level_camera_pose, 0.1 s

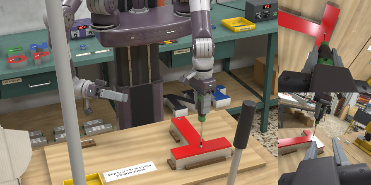R -103 747 1407, 91 7 -42, -33 -49 -80, 38. L 182 757 1321, 0 100 -2, 43 -2 -90, 32. Base. Camera 1854, -2 46 89, 100 5 0
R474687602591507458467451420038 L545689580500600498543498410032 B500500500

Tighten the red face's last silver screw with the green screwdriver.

R474687602591507458467450420038 L545691580500600498551498414000
